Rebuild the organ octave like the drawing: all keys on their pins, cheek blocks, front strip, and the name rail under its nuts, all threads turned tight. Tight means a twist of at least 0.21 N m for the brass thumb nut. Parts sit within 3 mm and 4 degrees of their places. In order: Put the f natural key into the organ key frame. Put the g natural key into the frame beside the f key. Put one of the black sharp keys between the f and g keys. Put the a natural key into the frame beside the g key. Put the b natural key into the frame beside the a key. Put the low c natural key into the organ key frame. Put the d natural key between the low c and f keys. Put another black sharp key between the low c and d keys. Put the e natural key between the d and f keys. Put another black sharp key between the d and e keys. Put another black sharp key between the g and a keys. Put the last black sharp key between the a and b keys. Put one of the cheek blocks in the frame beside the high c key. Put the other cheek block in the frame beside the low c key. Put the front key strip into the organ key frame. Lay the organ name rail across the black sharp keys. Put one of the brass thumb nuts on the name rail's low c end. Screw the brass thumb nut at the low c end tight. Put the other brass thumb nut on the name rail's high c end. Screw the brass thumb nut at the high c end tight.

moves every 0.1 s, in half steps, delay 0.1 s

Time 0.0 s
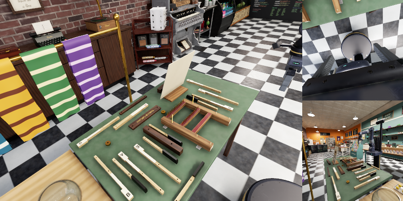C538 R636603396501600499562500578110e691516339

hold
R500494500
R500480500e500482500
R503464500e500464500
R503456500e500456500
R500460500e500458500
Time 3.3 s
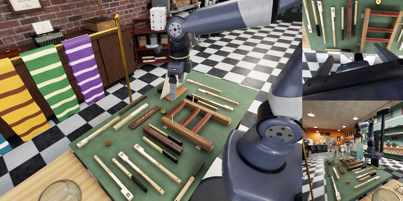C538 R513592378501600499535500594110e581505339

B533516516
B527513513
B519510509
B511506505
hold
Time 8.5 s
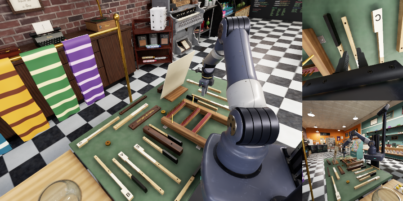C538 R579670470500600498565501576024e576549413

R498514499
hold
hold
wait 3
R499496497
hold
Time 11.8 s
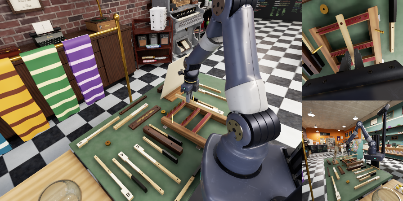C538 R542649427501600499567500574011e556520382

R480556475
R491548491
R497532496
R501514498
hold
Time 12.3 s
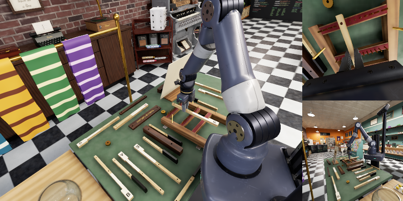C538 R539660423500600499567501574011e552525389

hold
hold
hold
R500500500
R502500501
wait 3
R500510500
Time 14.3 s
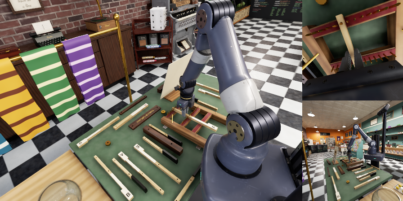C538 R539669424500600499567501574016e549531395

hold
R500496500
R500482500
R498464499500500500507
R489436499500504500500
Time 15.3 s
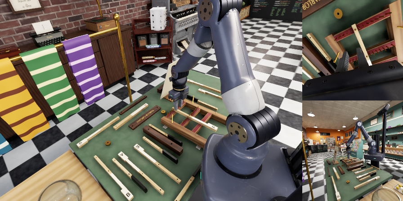C538 R522654423501600499582500557024e542525383

R379522492499546502500
R382520494499546502500
R380520493500546500500
R380522493502546501500
R380522493501546503500
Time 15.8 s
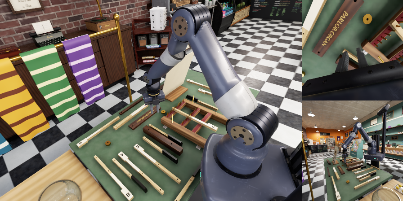C538 R489660421502600499599498517024e523536383

R382520494499548502500
R382520494499546502500
R382520494502546501500
R382520494502546501500
R385520493501546503500
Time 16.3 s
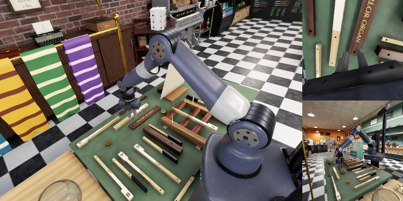C538 R456666419502600499596498473024e505554382

R388520493499546502500
R394518494500542500500
R409514495502536501500
R426510498501528503500
R453506499501518503500
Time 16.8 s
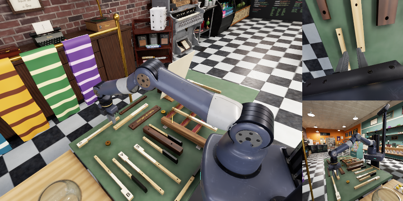C538 R427671418502600499579498438024e493580380

R475502500501512503500
R488498500
hold
hold
hold
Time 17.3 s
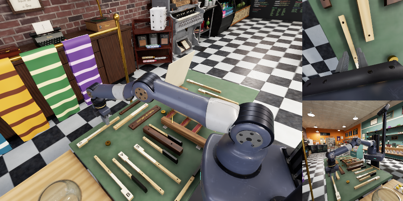C538 R422672418501600499574499433024e492585379

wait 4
R503514502
R503528502
R503532502
R503526499500500500476
R503514499
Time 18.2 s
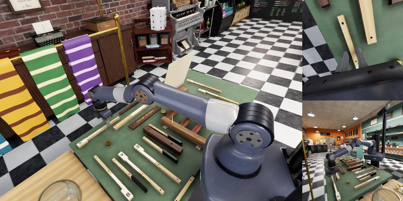C538 R422678418501600499574499433024e491590380

hold
hold
R503496499
R501482498
R503460499
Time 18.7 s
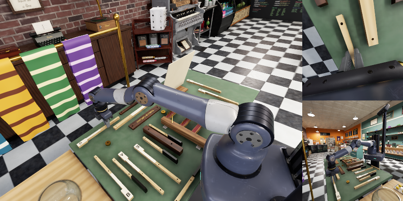C538 R422679418501600499574499433011e491590380

R511426501500496500500
R526404503500490500500
R557404504500480500500
R590428506500468500500
R612454509500460500500
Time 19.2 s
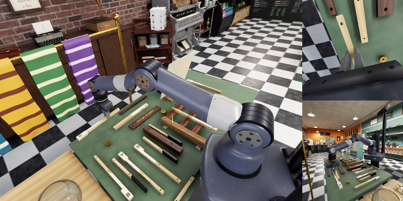C538 R431658419501600500581499442011e499561379

R625476510498456499500
R629488510498454499500
R627492511499454497500
R628492509501454498500
R626490508500454500500
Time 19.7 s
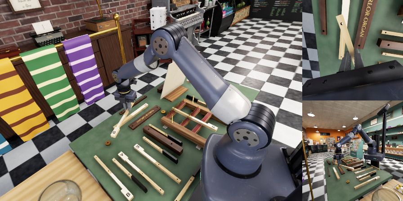C538 R464653422500600500598500481011e517538381

R629488510498452499500
R627490511499454497500
R625490510501454498500
R625490510500454500500
R627490511498454499500
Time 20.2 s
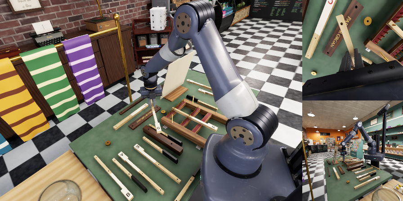C538 R499650425500600500597500525011e536526382

R627490511499454497500
R625490510501454498500
R620492510501456498500
R607502509501460498500
R589518508501466498500
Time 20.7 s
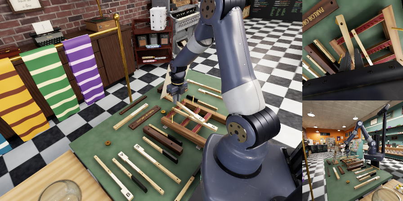C538 R533647428500600499578501563011e553520382

R559538505498478499500
R530554503498490499500
R512550502501496498500
R503532499
R498514499
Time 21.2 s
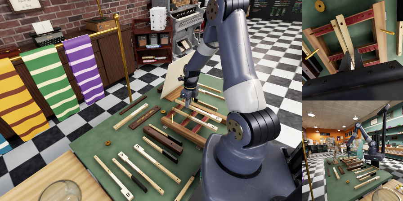C538 R544658429500600499568501574011e555526390

hold
R500500500
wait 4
R498500499
hold
hold
hold
R500500500
R498504499
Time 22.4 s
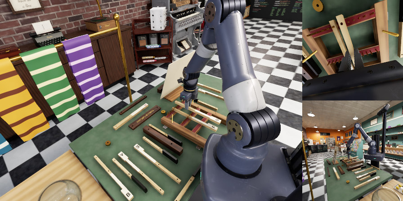C538 R544660429500600499568500574011e555526391

R498512499
R500518500
R500524500
R500530500
R500530500
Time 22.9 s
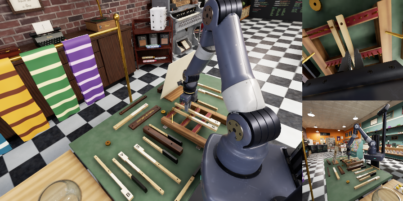C538 R544666429500600499568500574011e553530395

R500522500
R500512500
hold
hold
R500500500
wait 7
R500500500500500500510
R500500500500500500506
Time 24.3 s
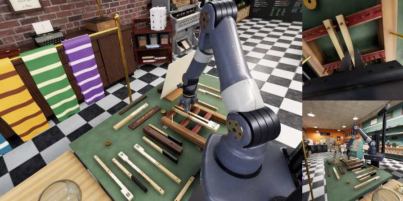C538 R544669429500600499568500574011e553532397

hold
hold
R501496498
R501482498
R499462497500500500507
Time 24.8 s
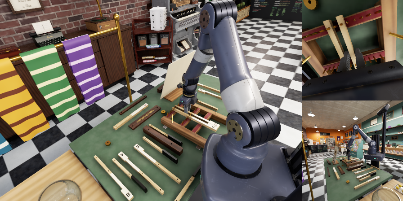C538 R544667429500600499567500574017e553531396

R491434488
R479422472
R457448442
R436484417
R427504409
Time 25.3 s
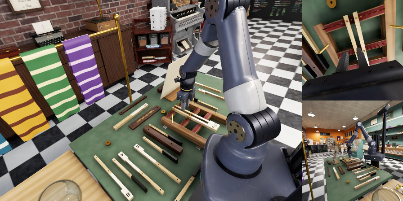C538 R535654417501600499567500574024e550520381

R426512406
R425516404
R425518404
R425518404
R426518406
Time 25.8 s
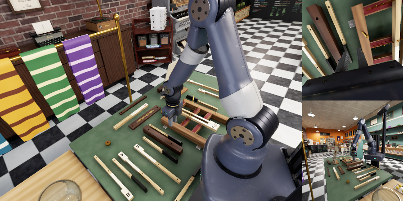C538 R515658391501600500568499574024e535520370

R425518404
R425516404
R425516404
R426516406
R426516406499498502500
